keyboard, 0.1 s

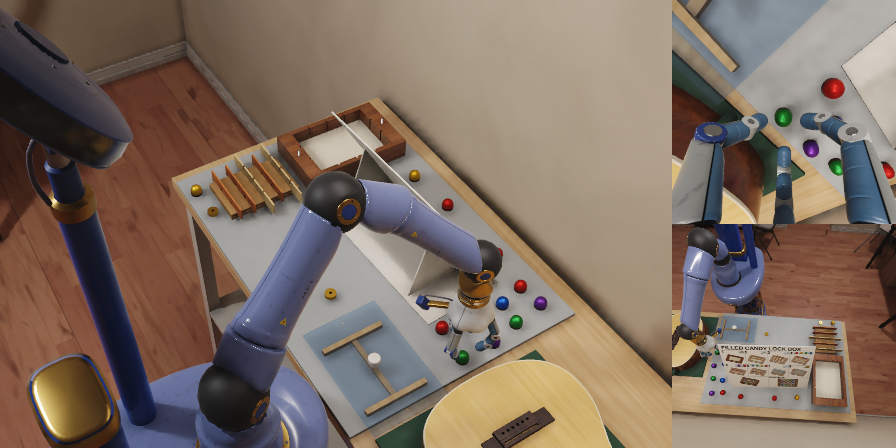R 250 1373 950, 0 100 1, 61 0 79, 44, tips 0 -30 147, 26 15 147, -26 15 147. Base. Camera 1441, 0 73 68, 100 0 0

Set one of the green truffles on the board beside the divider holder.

> d1 f6 x1 thumb 0 3 0 index -2 -1 0 middle 3 -1 0
